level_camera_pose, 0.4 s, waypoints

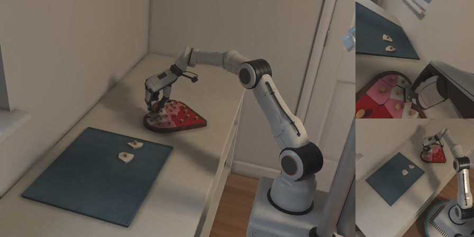R -37 940 1682, -11 99 3, -91 -9 -40, 0, tips 21 52 176, 23 83 178, 9 64 92, -14 60 82, -31 58 74. Base. Camera 1775, 4 50 86, 100 -7 0
R491735670489599503409491460000t500500500i500500500m500500500r500500500l500500500 B500500500

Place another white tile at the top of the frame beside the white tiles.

R491736670486599504410488458000t501505499i501495498l501500500
